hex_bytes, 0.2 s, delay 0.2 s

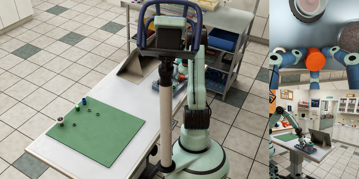R 318 1166 1510, -4 95 30, 80 -15 57, 31, tips 0 -23 146, 20 12 147, -20 13 146. Base. Camera 1225, 0 64 76, 100 0 0

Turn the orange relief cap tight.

8067FD8026E4760BBFE29800800800800800800800800800800800800
